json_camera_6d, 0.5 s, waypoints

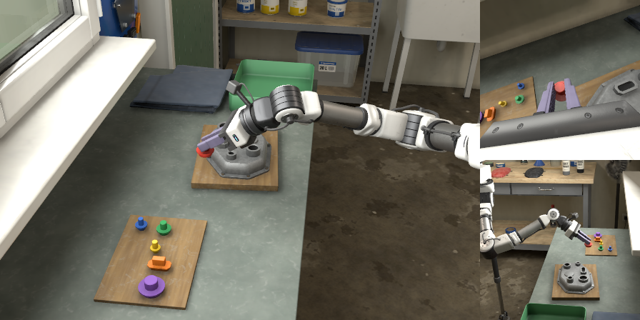R -79 -39 1281, -80 35 49, 26 -53 81, 19. Base. Camera 821, 1 -84 -55
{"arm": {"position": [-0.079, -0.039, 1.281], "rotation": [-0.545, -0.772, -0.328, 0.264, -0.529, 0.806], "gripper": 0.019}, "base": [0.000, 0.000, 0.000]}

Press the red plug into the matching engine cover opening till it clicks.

{"arm": {"position": [0.010, -0.125, 1.448], "rotation": [-0.472, -0.859, -0.199, 0.539, -0.460, 0.706], "gripper": 0.000}, "base": [0.000, 0.000, 0.000]}
